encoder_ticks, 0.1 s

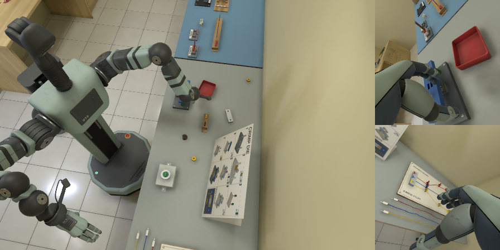R joints 164 57 43 105 71 -14 -47, 478 -343 386, 0 0 -100, 100 0 0, 81, tips 13 -10 103, 18 89 104, 3 90 105, -11 90 102. L joints 123 19 2 97 55 -30 87, 401 437 107, -1 0 -100, 61 -79 -1, 55, tips 13 -5 104, 20 -73 105, 6 -73 105, -8 -34 55. Torso joints 754. Base. Camera 800 -204 1241, -26 37 -89, 83 55 -1
3910,2696,2541,3244,2855,1883,1509,81,13,-10,103,18,89,104,3,90,105,-11,90,102,3452,2262,2072,3155,2676,1708,3042,55,13,-5,104,20,-73,105,6,-73,105,-8,-34,55,754,0,0,2048

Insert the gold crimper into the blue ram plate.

3909,2696,2542,3243,2855,1883,1509,81,13,-10,103,18,89,104,3,90,105,-11,90,102,3472,2225,2055,3226,2597,1889,2890,55,13,-6,104,20,-73,105,6,-73,105,-8,-34,55,754,0,0,2048
